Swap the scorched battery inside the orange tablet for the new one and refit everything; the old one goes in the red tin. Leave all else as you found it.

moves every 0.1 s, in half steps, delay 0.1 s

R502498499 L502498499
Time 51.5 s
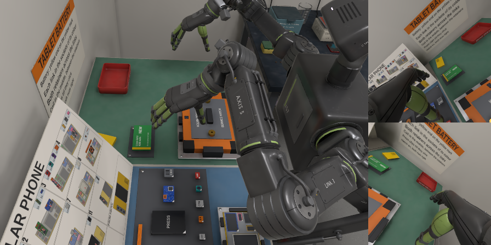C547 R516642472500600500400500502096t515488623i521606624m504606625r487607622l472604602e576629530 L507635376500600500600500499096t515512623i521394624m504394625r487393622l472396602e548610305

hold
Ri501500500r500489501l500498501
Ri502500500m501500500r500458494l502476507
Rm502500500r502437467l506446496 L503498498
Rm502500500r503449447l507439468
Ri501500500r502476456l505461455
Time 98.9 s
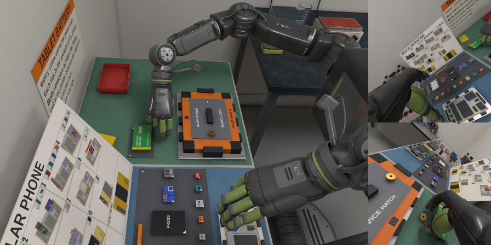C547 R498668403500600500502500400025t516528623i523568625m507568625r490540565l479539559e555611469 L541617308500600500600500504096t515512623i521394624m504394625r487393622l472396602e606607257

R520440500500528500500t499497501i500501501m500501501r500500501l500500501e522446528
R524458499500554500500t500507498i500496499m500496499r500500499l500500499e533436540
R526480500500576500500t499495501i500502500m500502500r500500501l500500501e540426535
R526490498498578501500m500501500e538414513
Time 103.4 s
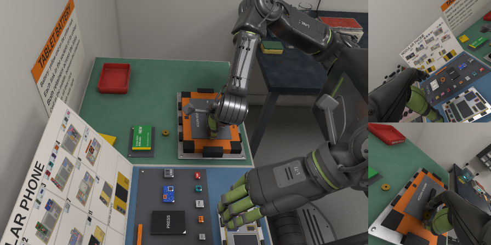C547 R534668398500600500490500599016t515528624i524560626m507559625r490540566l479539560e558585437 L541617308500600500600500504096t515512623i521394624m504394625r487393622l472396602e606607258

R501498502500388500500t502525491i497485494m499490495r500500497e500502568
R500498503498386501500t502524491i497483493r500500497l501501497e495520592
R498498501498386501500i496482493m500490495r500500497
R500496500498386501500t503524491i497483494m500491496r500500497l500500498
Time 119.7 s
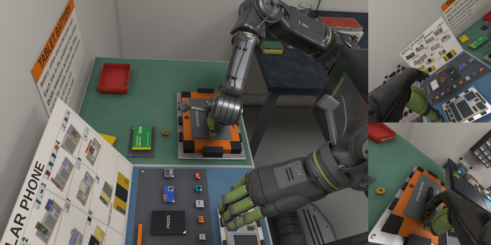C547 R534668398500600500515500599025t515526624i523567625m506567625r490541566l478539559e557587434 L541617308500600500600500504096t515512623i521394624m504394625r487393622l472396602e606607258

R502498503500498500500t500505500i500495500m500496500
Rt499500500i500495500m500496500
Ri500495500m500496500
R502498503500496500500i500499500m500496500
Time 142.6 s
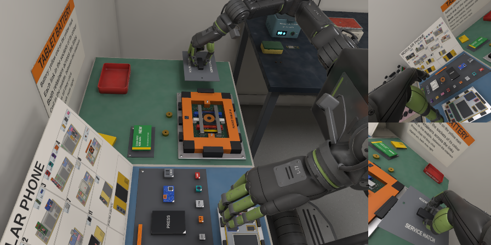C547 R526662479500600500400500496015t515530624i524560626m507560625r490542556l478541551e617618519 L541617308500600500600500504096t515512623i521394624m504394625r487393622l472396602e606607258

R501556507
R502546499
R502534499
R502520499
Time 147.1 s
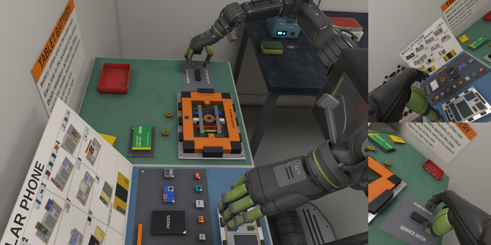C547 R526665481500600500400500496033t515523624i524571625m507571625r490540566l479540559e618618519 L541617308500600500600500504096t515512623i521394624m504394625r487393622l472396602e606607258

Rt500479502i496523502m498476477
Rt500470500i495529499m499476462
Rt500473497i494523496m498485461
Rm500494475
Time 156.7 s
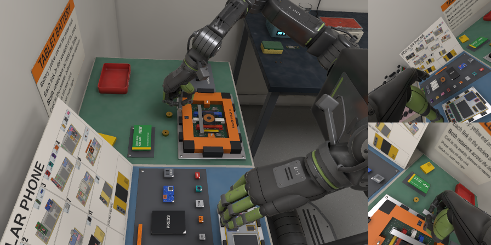C547 R503658415523597496403523499000t519535607i519556607m506545563r490543556l478542551e563597479 L541617308500600500600500504096t515512623i521394624m504394625r487393622l472396602e606607258

R404502526496502495500
R414522523
R432544520499502498500
R461564512t500503498
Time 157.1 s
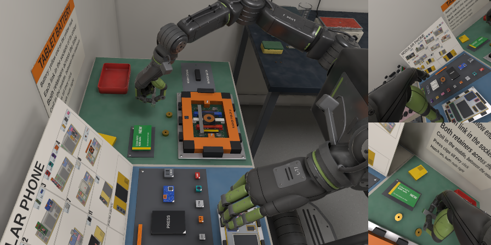C547 R484663420527596494404527500001t518535606i519557608m506545564r490543557l478542551e557604470 L541617308500600500600500504096t515512623i521394624m504394625r487393622l472396602e606607257

R491574505
R502564503
R502544503
R503526500e498510497
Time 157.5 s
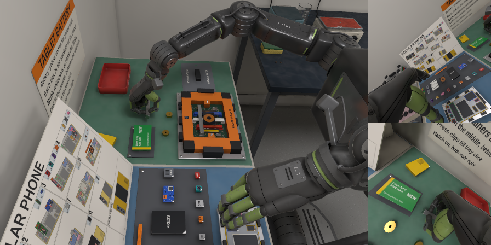C547 R482677420526596494404526500001t518535606i519557608m506545564r490543557l478542551e555612469 L541617308500600500600500504096t515512623i521394624m504394625r487393622l472396602e606607257

R503514500e500498497
Rt501504499i501496499m500500501l500499501e498502497
R501500502
hold
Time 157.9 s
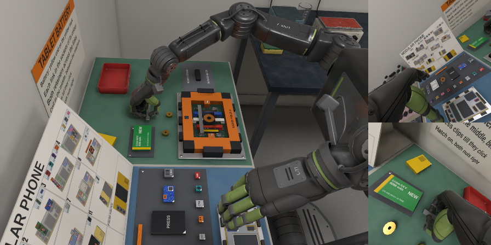C547 R482679420526596494403526500001t518535607i519556608m506545564r490543557l478541552e555612469 L541617308500600500600500504096t515512623i521394624m504394625r487393622l472396602e606607257

hold
hold
Rt500503499i500499499
Rt500500499i500499500
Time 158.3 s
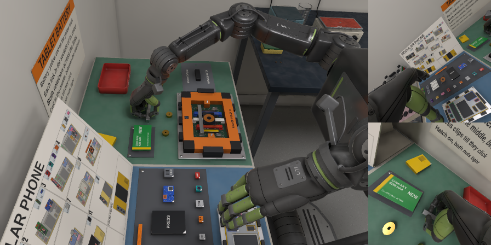C547 R482679420526596494403526500001t519534607i519556608m506545564r490543557l478541552e555612469 L541617308500600500600500504096t515512623i521394624m504394625r487393622l472396602e606607257

Rt500498500i500502500
Rt500495501i500505500
Rt500492500i499511499m500499502r500499502l500500502
Rt500495500i499508500m500499505r500498503
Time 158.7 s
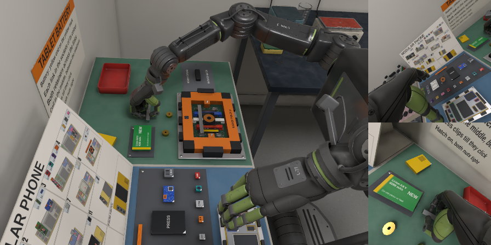C547 R482679420526596494403526500008t519530608i519561608m506544565r490543557l478541552e555612469 L541617308500600500600500504096t515512623i521394624m504394625r487393622l472396602e606607257

Rt499498499i499505500m500499507r500497504l501497503
Rm500500506r500497504l501498503
Rm500500505r500498503l501499503
Rr500500502
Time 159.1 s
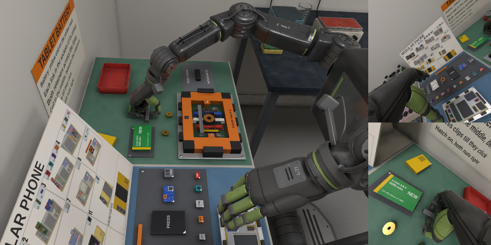C547 R482679420526596494403526500012t518528607i518566608m506544572r490539562l478539556e555612469 L541617308500600500600500504096t515512623i521394624m504394625r487393622l472396602e606607257

R501496502r500500502l501500502
Rl500500502
R500494500r500500502l500500502
R501490502r500501501
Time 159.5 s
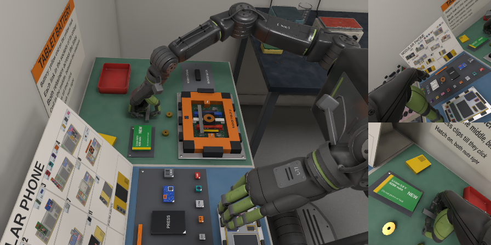C547 R482679420526596494403526500012t518528607i518566608m506543574r490539564l479539559e555612469 L541617308500600500600500504096t515512623i521394624m504394625r487393622l472396602e606607257

R501482502r500501501
R501474502r500501501
R501476502
hold
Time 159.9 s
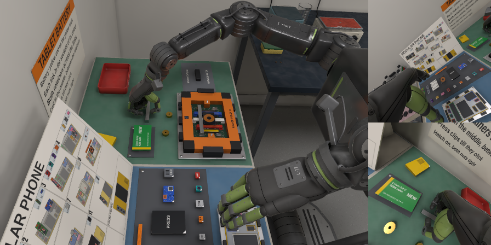C547 R482674420526596494403526500012t518528607i518566608m506543574r490540566l479539559e555611469 L541617308500600500600500504096t515512623i521394624m504394625r487393622l472396602e606607257

R502496503
hold
hold
R501478502t500503499i500497499
R504458502t501514494i502487494m500500498r500500498l500500498
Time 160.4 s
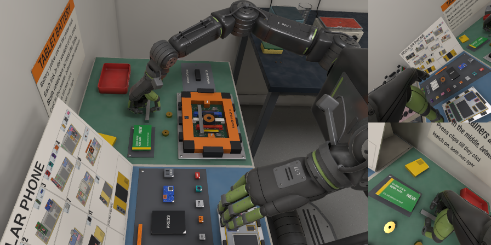C547 R482674420526596494403526500012t518528607i518566608m506543574r490540566l479539559e555610469 L541617308500600500600500504096t515512623i521394624m504394625r487393622l472396602e606607257

R522442506501500507500t500505498i500495498m499500500r499500500l501500500e516464523
R545440509500498513500t501515494i502487494m500500498r500500498l500500499e530456548
R568460516502498519500t500496502i500500502m500500501r500500501l500500501e545458568
R586486519503498523500t500494503i499505503r500500501l500500501
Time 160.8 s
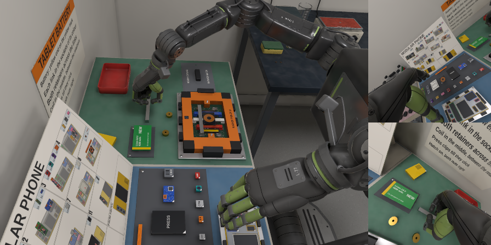C547 R488662422519598495402519500000t518540602i519554603m506543572r490540565l479539558e562601479 L541617308500600500600500504096t515512623i521394624m504394625r487393622l472396602e606607257

R599498520504498528500t499492504i498508505m500500502
R602500517504498528500
R605500518504496528500
R605502518504496528500
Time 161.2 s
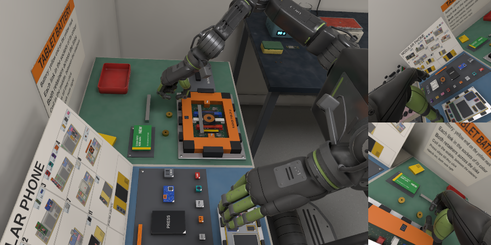C547 R508662426498600498400498499005t517533606i518562608m506543574r490540566l479539560e575600495 L541617308500600500600500504096t515512623i521394624m504394625r487393622l472396602e606607258

R588516515503498523500e539516541
R568536513503498518500
R541544507502498509500
R516540501
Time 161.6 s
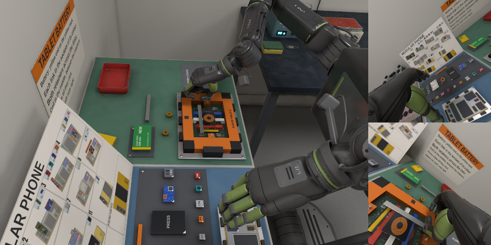C547 R525667429481598499402481497005t517533606i518562608m506543574r490540566l479539560e581605502 L541617308500600500600500504096t515512623i521394624m504394625r487393622l472396602e606607258

R503524500500500500500
R500508500
hold
hold
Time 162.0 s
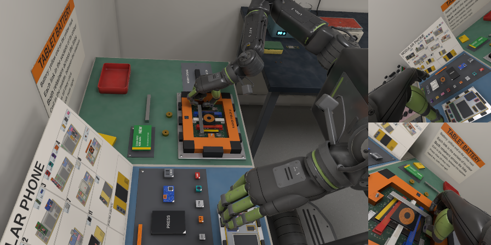C547 R525672429480598499402480497005t517533606i518562608m506543574r490540566l479539560e580607502 L541617308500600500600500504096t515512623i521394624m504394625r487393622l472396602e606607258

hold
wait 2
R500508500
R502516499
R502516499
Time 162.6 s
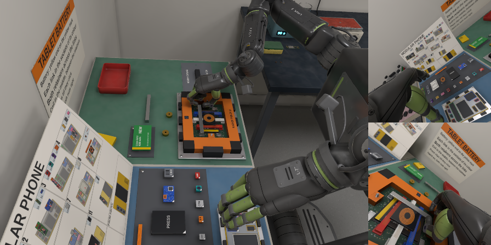C547 R525673429481598499402481497005t517533606i518562608m506543574r490540566l479539560e579608501 L541617308500600500600500504096t515512623i521394624m504394625r487393622l472396602e606607258

R503512500
R501508502
R503504500
hold
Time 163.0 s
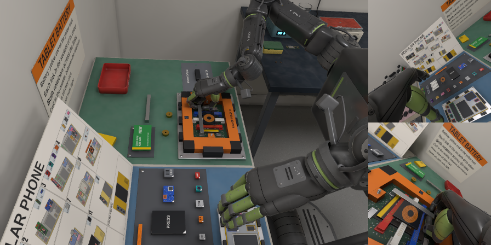C547 R525676429481598499402481497005t517533606i518562608m506543574r490540566l479539560e578609501 L541617308500600500600500504096t515512623i521394624m504394625r487393622l472396602e606607258

hold
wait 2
Rt500505500i501495500
hold
R500500500i501494500
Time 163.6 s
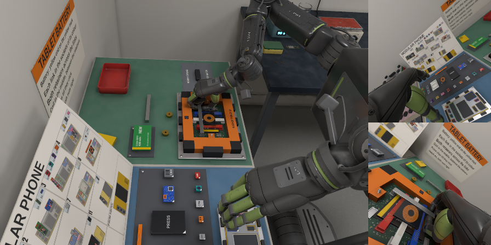C547 R525676429480598499402480497001t517535607i518559609m506543574r490540566l479539560e578609501 L541617308500600500600500504096t515512623i521394624m504394625r487393622l472396602e606607258

Rt500500499i500498498
Rt501505496i501494495m500500498r500501498l500500498
Rt502510494i502490493m500500497r500500497l501500497
Rt502511494i502489494m500500497
Rm500500497r500500497l501501497
Rt501511495m500500497r500500497
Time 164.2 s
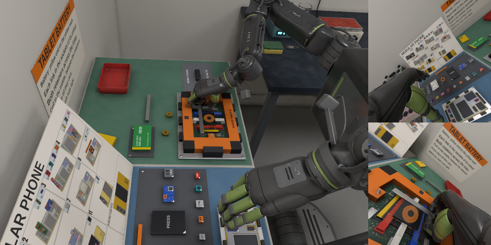C547 R525676429480598499402480497000t518536605i518558607m506543571r490540563l479539556e578609501 L541617308500600500600500504096t515512623i521394624m504394625r487393622l472396602e606607258

Ri502489494m500500497l500500498
Rm500500497r500500497l500500498
hold
Rt502511494m500500497r500501497l500501498
hold
Rm500500497r500501498l500501498
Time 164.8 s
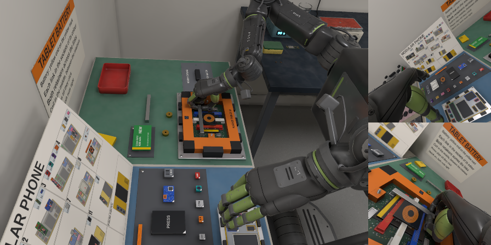C547 R525676429480598499402480497000t518536605i518558607m507543565r490541558l478540552e578609501 L541617308500600500600500504096t515512623i521394624m504394625r487393622l472396602e606607258

hold
hold
R503476500m500501499r499501499l500501499
R503456500e511470504
R503460500t501511494i502487493m500501499r500502499
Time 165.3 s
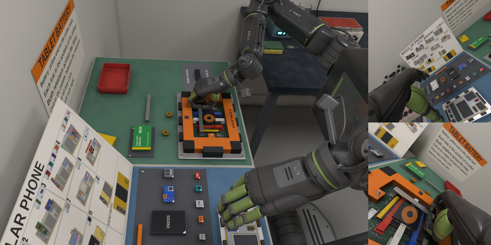C547 R525671429480598499402480497000t518538604i518558608m507544563r490542556l478542551e579607501 L540617308500600500600500504096t515512623i521394624m504394625r487393622l472396602e606607258

hold
R501496502
hold
Rt504507498i494490492
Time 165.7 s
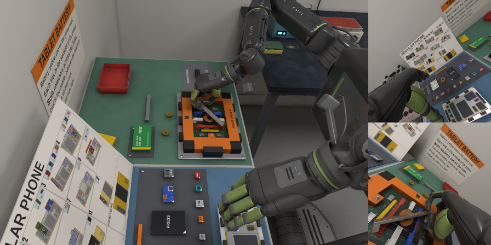C547 R525670429481598499402481497000t515541603i526553608m507545563r490543556l478542551e580606501 L541617308500600500600500504096t515512623i521394624m504394625r487393622l472396602e606607258

Rt505508498i495489493
hold
hold
R501476502t504508497i501492495
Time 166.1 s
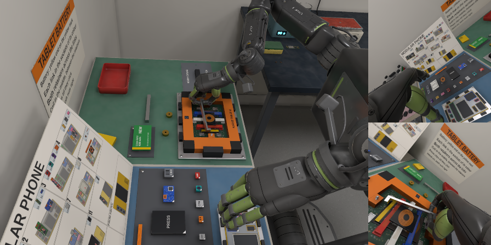C547 R525670429481598499402481497000t517539605i519554608m507545563r490543556l478542551e580606501 L541617308500600500600500504096t515512623i521394624m504394625r487393622l472396602e606607258

R496454501t504506497i501493495
R474444502498498501500t503505498i501495496
R447446503498498504500t503504499i501495497
R420468504496498505500i501496497e487488487
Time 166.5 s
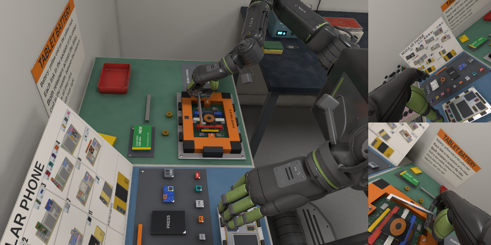C547 R519659429479598499402479496000t518539605i519554608m507545563r490543556l478542551e581602502 L541617308500600500600500504096t515512623i521394624m504394625r487393622l472396602e606607258

R401490506498496507500t502503499e477496480
R395500508498496507500i501496498e470504475
R395500508496496508500e466512473
R394498506497496510500t501503499e464512470
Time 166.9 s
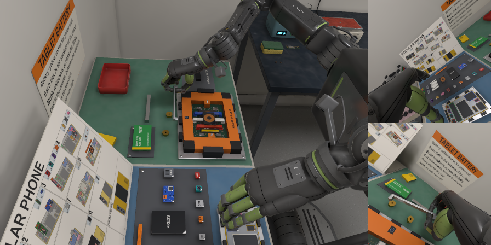C547 R496658430475597496403475494000t519539606i519554608m507545563r490543556l478542551e575602496 L541617308500600500600500504096t515512623i521394624m504394625r487393622l472396602e606607258

R395500508497496510500i500496498l501500501e461512462
R396500507497496510500m500500501r499500501e460512458
R396504507497498510500e459514453
R404518506496498508500i501497498e458526452
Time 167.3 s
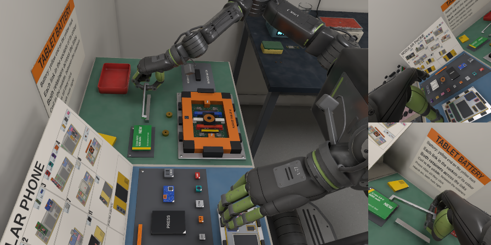C547 R473658431470595493405469492000t519539606i519554608m507545563r490543557l478542551e567604487 L541617308500600500600500504096t515512623i521394624m504394625r487393622l472396602e606607257

R418540505496498508500e462534454
R452564504e470548468
R486580501e483552485
R501570502
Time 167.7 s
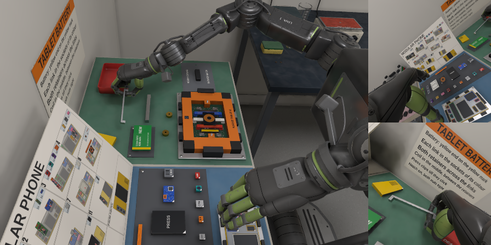C547 R461671432467594491406466491000t519539606i519555608m507545564r489543557l478542551e560613480 L541617308500600500600500504096t515512623i521394624m504394625r487393622l472396602e606607257

R504550502
R504530502
R503514500
R501506502
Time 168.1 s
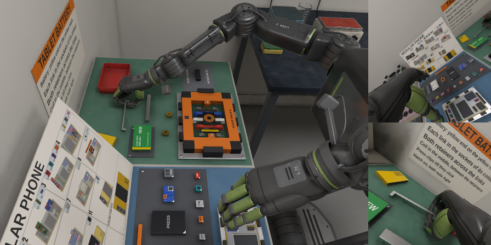C547 R461678432466594491406466492000t519539606i519555608m507545564r489543557l478542551e560618480 L541617308500600500600500504096t515512623i521394624m504394625r487393622l472396602e606607257

hold
R503500500
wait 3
Rt500501500i500498499
Rt499500500i500499500
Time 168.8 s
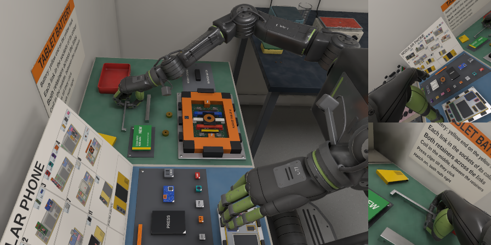C547 R461679432467594491406466492000t519539606i519555608m507545564r489543557l478542551e560618480 L541617308500600500600500504096t515512623i521394624m504394625r487393622l472396602e606607257

R501496502t500498500i500502500
Rt500496500i500504500
Rt500490500i499511499m500499503r500500502l500499501
Rt499490500m500499506r500498503
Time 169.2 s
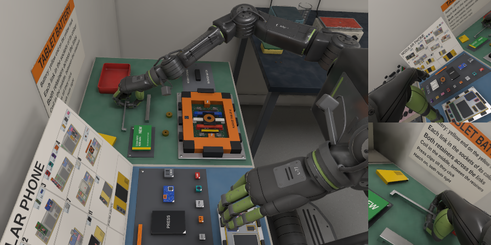C547 R461679432467594491406466492001t519535606i519558608m507545564r489543557l478542552e560618480 L541617308500600500600500504096t515512623i521394624m504394625r487393622l472396602e606607257

Rt499494501m500499507r501496504l501497504
Rt499499500i499502500m500500506r501498504l501498506
Rm500500505
R503496500r500500502
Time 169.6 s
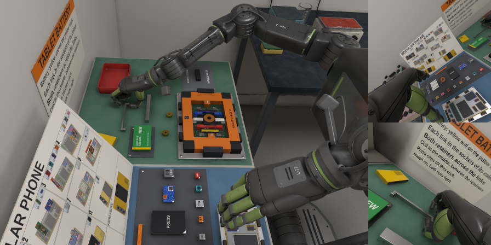C547 R461679432467594491406466492012t518528606i518566608m507543572r490540562l479539557e560618480 L541617308500600500600500504096t515512623i521394624m504394625r487393622l472396602e606607257

Rr500500502l500500502
R503496500
R504494502r500500502
R504488502r500500502
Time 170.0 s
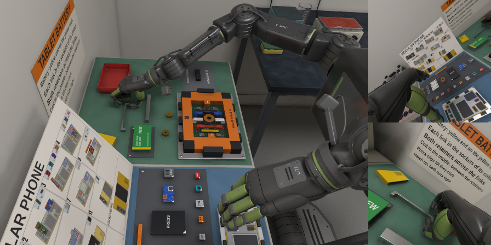C547 R461679432467594491406466492011t517529606i517566608m507543574r491540564l479539559e560618480 L541617308500600500600500504096t515512623i521394624m504394625r487393622l472396602e606607257

R503482500
R501476502
R501478502
hold
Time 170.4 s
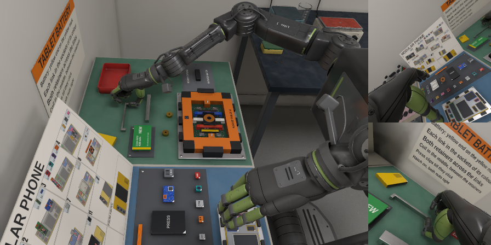C547 R461675432466594491406466492011t517529606i517566608m507543574r491540566l479539559e560616481 L541617308500600500600500504096t515512623i521394624m504394625r487393622l472396602e606607257

R503496500
hold
hold
R501480502t500502499i500498499
R501460502t501509497i502491496m500500498r500500498l500500498
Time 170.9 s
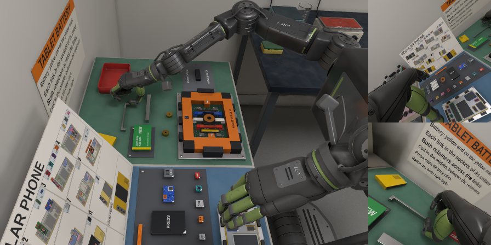C547 R461673432467594491406466492011t517529606i517566608m507543574r491540566l479539559e561615481 L541617308500600500600500504096t515512623i521394624m504394625r487393622l472396602e606607257

R503446490502500493500t500504499i500496499m499500500r499500500l501500500e495458484
R500444477503502485500t501510496i502491496m500500498r499501498l500501498
R496460462507508469500t500499501i500499501m500500501r500500501l500500501e471474436
R496490450512512453500t499496502i499503502e458496401
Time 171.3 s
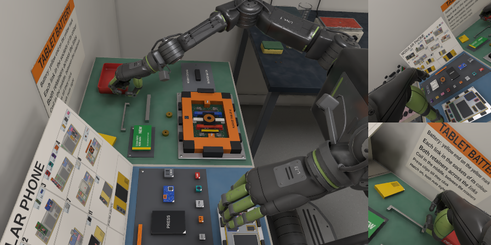C547 R461663428478597495403478494000t518538603i519557604m506543572r490540564l479540558e558607474 L541617308500600500600500504096t515512623i521394624m504394625r487393622l472396602e606607258

R501518446509508453500t499493503m500500502r500500502
R505540464505504474500
R506552488
R504546502
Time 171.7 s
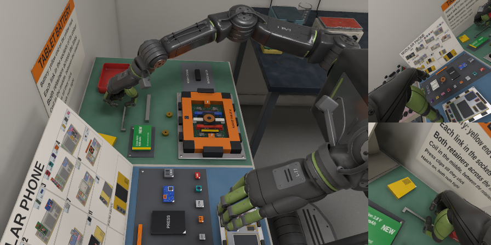C547 R462671419501600501400501497007t517531606i518563607m506543574r490540566l479539559e552611459 L541618308500600500600500504096t515512623i521394624m504394625r487393622l472396602e606607258

R502530503
R501512502
hold
R501498502
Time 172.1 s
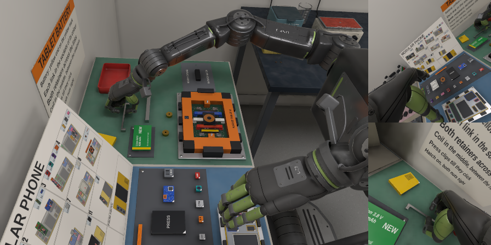C547 R462675419500600500400500497007t517531606i518563607m506543574r490540566l479539559e552614459 L541617308500600500600500504096t515512623i521394624m504394625r487393622l472396602e606607257

hold
hold
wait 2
R504510502
R504524502
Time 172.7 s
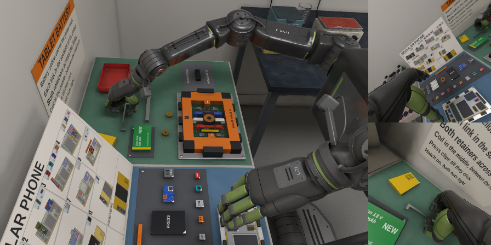C547 R462675419500600500400500497007t517531606i518563607m506543574r490540566l479539559e552614459 L541617308500600500600500504096t515512623i521394624m504394625r487393622l472396602e606607257

R504524502
R502516503
R501510502
R501506502
